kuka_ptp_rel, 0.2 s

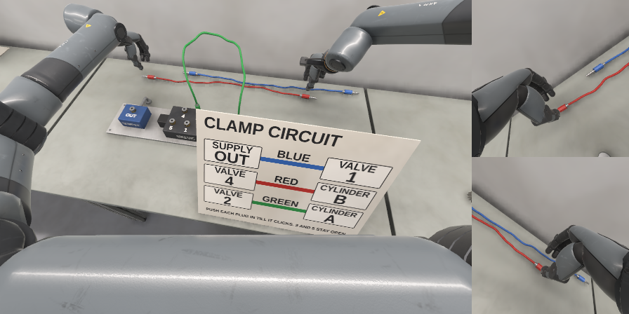R joints 98 66 -117 84 -106 32 -117, 666 -255 86, 6 3 -100, 99 -14 5, 29, tips 17 24 123, 26 69 125, 6 69 124, -13 40 67. L joints 53 51 -44 64 65 -50 10, 763 346 96, 5 -3 -100, -99 16 -5, 29, tips 17 -24 123, 26 -69 125, 6 -69 125, -13 -40 67. Torso joints 683. Base. Head 0 62. Camera 116 0 559, 47 0 -88, 0 -100 0

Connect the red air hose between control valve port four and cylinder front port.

R: PTP_REL {A1 -0.93, A2 -2.25, A3 -0.10, A4 -4.17, A5 3.41, A6 1.79, A7 -4.91}
R: GRIP(29.0)
L: PTP_REL {A1 3.71, A2 -4.17, A3 -1.95, A4 -8.10, A5 0.19, A6 0.26, A7 -5.02}
L: GRIP(29.3)
